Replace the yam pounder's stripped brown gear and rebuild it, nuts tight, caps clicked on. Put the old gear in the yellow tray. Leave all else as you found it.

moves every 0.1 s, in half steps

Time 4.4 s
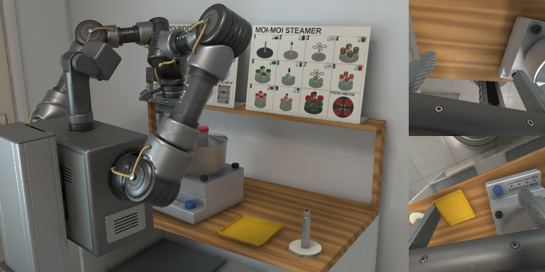C516 R478598593500600500430500572110e512518536 L459593701500600500570500429110e407530666

hold
R500498500 L500498500
R500490500e500490500 L500490500e500490500
R500480500e500480500 L500480500e499480502
R498472499e502470501 L500472500e499470502
R499466497e502464501 L498464499e499464502
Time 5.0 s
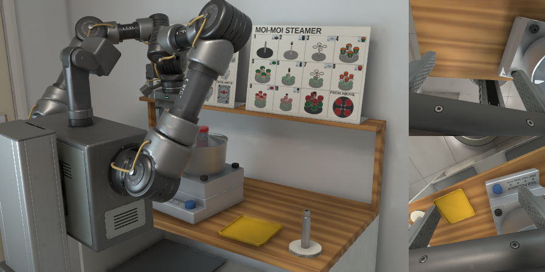C516 R478594593500600500430500572110e512514536 L459589701500600500570500429110e407526666

R500456500e498458499 L498456499e501458498
R500448500e495456496 L500448500e505456493
R500448500e495456496 L501448498e508456490
R500454500e499458497 L501454498e504458495
R500460500e500460500 L500458500e501458498
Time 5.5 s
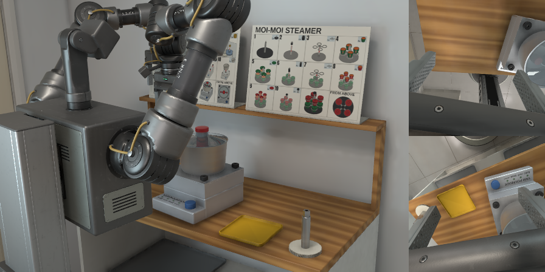C516 R478582593500600500430500571110e511503535 L459577701500600500570500429110e408515665

R500464500e502462501 L500464500e499462502
R500464500e502462501 L500464500e499462504
R500460500e500460500 L500460500e499460502
R500458500e500458500 L500456500e501458498
R500460500e500458500 L500458500e500458500
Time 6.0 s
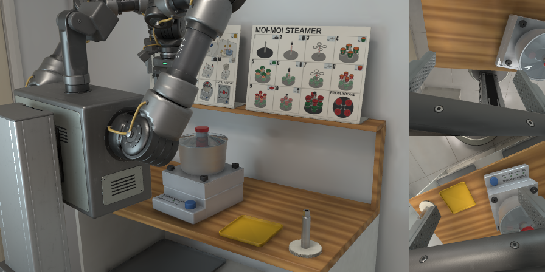C516 R478572593500600500430500571110e511492535 L459567701500600500570500429110e408504665

R501458498e500458500 L501458498e500458500
R500460500e502460501 L500460500e499460502
R500460500e500460500 L500460500e500460500
R498460499e500460500 L500460500e500460500
R498458499e500458500 L500458500e500458500
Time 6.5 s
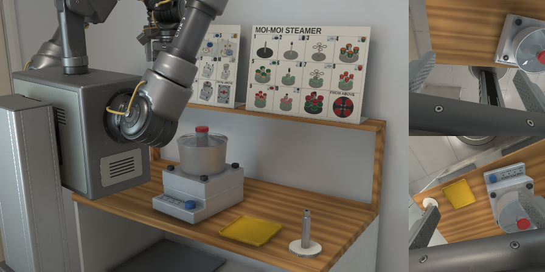C516 R478559593500600500430500571110e511480535 L459554701500600500570500429110e408493665

R500458500e500458500 L500458500e500458500
R500458500e500458500 L500458500e500458500
R500460500e502460501 L500460500e499460502
R500460500e502460501 L500460500e499460502
R500460500e500460500 L500460500e500460500
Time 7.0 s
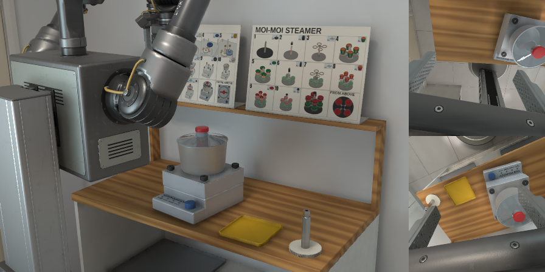C516 R478548593500600500430500571110e512469535 L459543701500600500570500429110e408481665

R500460500e500460500 L500460500e498458499
R501460498e500460500 L499460497e498460499
R499460497e500460500 L499458497e500460500
R498462499e501460503 L500462500e499462504
R500472500e504462506 L500472500e494464510
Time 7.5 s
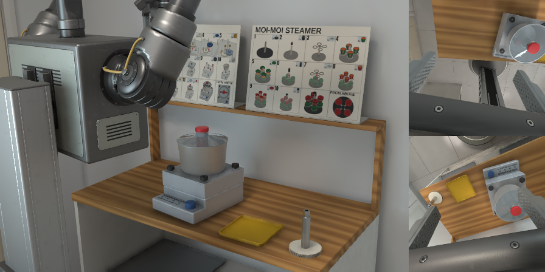C516 R478537593500600500430500572110e512458535 L459532701500600500570500429110e407470665

R502482501e505474504 L500482500e493474508
R500490500 L499492502e497488503
R500496500
R500498500
hold
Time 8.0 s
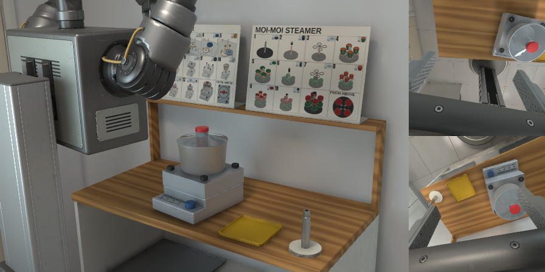C516 R478535593500600500430500572110e512455536 L459530701500600500570500429110e406467666

hold
hold
B500500506
B500500519
L497500501 B500500535
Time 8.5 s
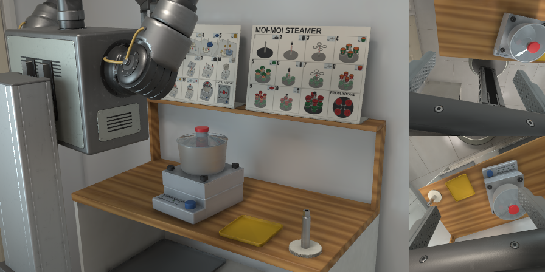C516 R478535594500600500429500571110e513455538 L458530701500600500571500429110e404467666

B500500550
L492500503 B500500561
L492500503 B500500566
R495498502 B500500567
L499498497 B500500564
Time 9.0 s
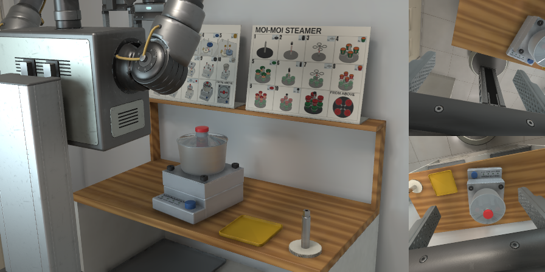C516 R465535609500600500415500552110e513455561 L420530709500600500586500448110e377467662

B500500556
B500500544
R503500497 L505498498 B500500529
B500500513
R505500498 L507500499
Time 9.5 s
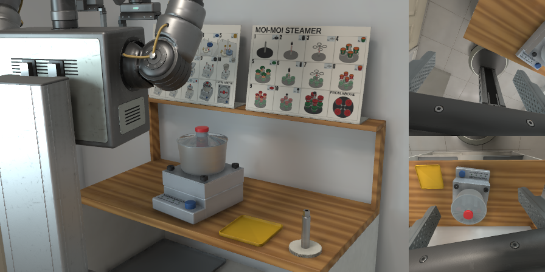C516 R456535615500600500408500539110e510455576 L397530708501600500592499461110e362467655

hold
hold
hold
L497500501
R497500501
